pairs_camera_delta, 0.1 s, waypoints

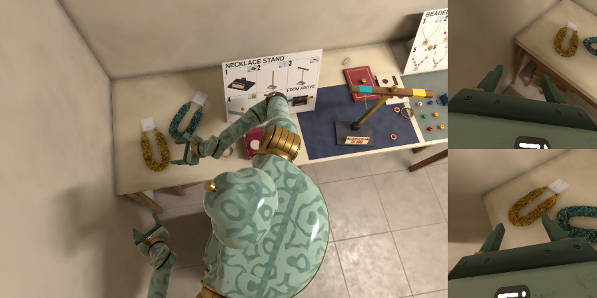R -197 14 1240, -79 10 61, 14 -93 34, 78. L -301 289 1148, -49 -37 79, 78 -59 21, 79. Base. Camera 2109, 0 -33 -94

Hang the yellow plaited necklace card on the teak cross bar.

R: position x=+1 y=-1 z=+0 rotation rx=-0.2 ry=+0.6 rz=+0.3 | L: position x=+1 y=+0 z=-1 rotation rx=+0.0 ry=-0.1 rz=+0.0 | base forward=+18 left=-1 turn_left=+1.2
